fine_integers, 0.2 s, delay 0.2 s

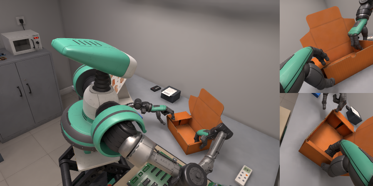R 531 -185 47, 2 -5 -100, 6 100 -4, 9, tips 16 37 123, 22 61 124, 6 60 123, -10 43 55, -22 41 51. L 459 38 82, 43 -47 -77, -81 19 -56, 49, tips 15 -13 125, 24 -80 126, 6 -73 124, -10 -40 66, -21 -39 60. Base. Camera -130 -663 843, 39 75 -54, 90 -44 5
53084,-18538,4727,928,31161,-709,874,1558,3673,12327,2247,6088,12437,581,6006,12319,-1019,4348,5455,-2219,4143,5085,45939,3784,8243,-16610,23569,-10304,4859,1498,-1278,12453,2400,-8001,12552,609,-7274,12373,-965,-4024,6599,-2137,-3864,5988,0,0,0

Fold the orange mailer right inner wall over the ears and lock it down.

53139,-19094,3701,1007,31395,-759,0,1705,5668,11477,2177,5129,12081,564,5277,12013,-1032,4300,5569,-2181,4148,5078,45927,3405,7220,-16790,23816,-10105,4773,1504,-1266,12451,2398,-8015,12553,645,-7110,12471,-965,-4019,6591,-2114,-3863,5987,11,20,6
